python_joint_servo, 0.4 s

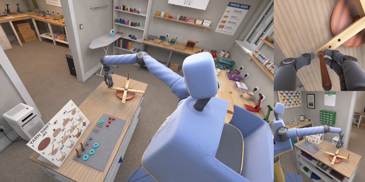R joints 95 19 -130 46 -68 32 -55, 1000 -343 110, -9 0 -100, -99 9 9, 25, tips 0 -24 176, 15 23 177, -15 23 177. Torso joints 843. Base. Camera 89 475 1093, 40 -65 -65, -78 -61 13
arm.servo_j([1.659, 0.336, -2.277, 0.806, -1.184, 0.553, -0.956])
arm.gripper.move(0.025)
arm.move_thumb(0.000, -0.024, 0.176)
arm.move_index(0.015, 0.023, 0.177)
arm.move_middle(-0.015, 0.023, 0.177)
torso.move(0.843)
base.move(0.000, 0.000, 0.000)

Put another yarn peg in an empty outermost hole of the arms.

arm.servo_j([1.747, 0.353, -2.270, 0.853, -1.254, 0.573, -0.972])
arm.gripper.move(0.027)
arm.move_thumb(0.000, -0.026, 0.177)
arm.move_index(0.015, 0.024, 0.178)
arm.move_middle(-0.015, 0.024, 0.178)
